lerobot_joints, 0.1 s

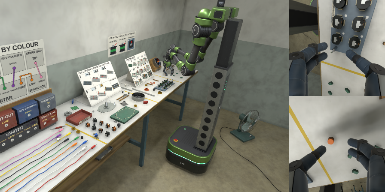R joints 15 13 87 41 -100 95, 549 -269 93, 0 0 -100, -20 -98 0, 44, tips 0 -31 145, 12 30 147, -12 31 147. L joints -36 7 101 -12 -91 -145, 410 -28 111, -35 0 -94, 94 1 -35, 37, tips 0 28 145, 12 -27 147, -12 -27 146. Torso joints 704. Base. Camera -439 2006 914, 43 -78 -45, -85 -52 9
{"right_j1.pos": 14.6, "right_j2.pos": 13.4, "right_j3.pos": 87.4, "right_j4.pos": 40.9, "right_j5.pos": -100.2, "right_j6.pos": 94.7, "right_grip.pos": 35, "right_thumb_x.pos": 0.0, "right_thumb_y.pos": -31.1, "right_thumb_z.pos": 145.3, "right_index_x.pos": 11.5, "right_index_y.pos": 30.0, "right_index_z.pos": 146.7, "right_middle_x.pos": -11.5, "right_middle_y.pos": 30.5, "right_middle_z.pos": 146.6, "left_j1.pos": -36.2, "left_j2.pos": 6.8, "left_j3.pos": 100.9, "left_j4.pos": -11.7, "left_j5.pos": -91.4, "left_j6.pos": -145.2, "left_grip.pos": 30, "left_thumb_x.pos": 0.0, "left_thumb_y.pos": 27.6, "left_thumb_z.pos": 145.4, "left_index_x.pos": 11.5, "left_index_y.pos": -27.2, "left_index_z.pos": 146.9, "left_middle_x.pos": -11.5, "left_middle_y.pos": -26.8, "left_middle_z.pos": 146.5, "t1.pos": 703.7, "forward.pos": 0.0, "left.pos": 0.0, "turn_left.pos": 0.0}

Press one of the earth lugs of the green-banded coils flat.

{"right_j1.pos": 14.6, "right_j2.pos": 13.5, "right_j3.pos": 87.4, "right_j4.pos": 40.9, "right_j5.pos": -100.2, "right_j6.pos": 94.7, "right_grip.pos": 35, "right_thumb_x.pos": 0.0, "right_thumb_y.pos": -30.7, "right_thumb_z.pos": 145.4, "right_index_x.pos": 11.5, "right_index_y.pos": 29.7, "right_index_z.pos": 146.8, "right_middle_x.pos": -11.5, "right_middle_y.pos": 30.6, "right_middle_z.pos": 146.6, "left_j1.pos": -36.2, "left_j2.pos": 6.7, "left_j3.pos": 100.9, "left_j4.pos": -11.8, "left_j5.pos": -91.4, "left_j6.pos": -145.2, "left_grip.pos": 30, "left_thumb_x.pos": 0.0, "left_thumb_y.pos": 27.8, "left_thumb_z.pos": 144.9, "left_index_x.pos": 11.5, "left_index_y.pos": -27.6, "left_index_z.pos": 146.9, "left_middle_x.pos": -11.5, "left_middle_y.pos": -27.5, "left_middle_z.pos": 146.5, "t1.pos": 703.7, "forward.pos": 0.0, "left.pos": -0.1, "turn_left.pos": 0.0}
